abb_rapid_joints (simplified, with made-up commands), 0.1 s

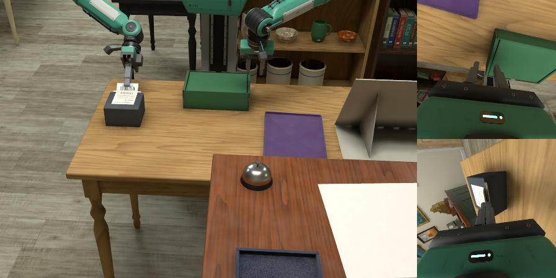R joints 91 50 -112 112 -159 53 -1, 686 -222 95, 82 9 -57, -56 -6 -82, 0. L joints 103 38 -109 89 112 -88 52, 601 220 141, -25 -3 -97, 10 -100 1, 35. Torso joints 564. Base. Camera 2155 299 954, -80 -13 -58, -16 99 0
T_ROB_R: MoveAbsJ [90.9,49.9,-111.6,112.5,-158.9,52.8,-0.6], v10, fine, tool0;
T_ROB_R: g_MoveTo 0.0;
T_ROB_L: MoveAbsJ [102.7,38.1,-109.1,88.5,112.1,-87.7,52.0], v10, fine, tool0;
T_ROB_L: g_MoveTo 34.7;
Set_torso [564.3];
Set_base [0.0,0.0,0.0];

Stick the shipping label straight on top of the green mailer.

T_ROB_R: MoveAbsJ [90.9,49.7,-111.6,112.0,-158.4,52.5,-0.9], v20, fine, tool0;
T_ROB_L: MoveAbsJ [102.7,38.1,-109.1,88.5,112.2,-87.8,51.9], v10, fine, tool0;
Set_base [0.1,0.0,0.0];
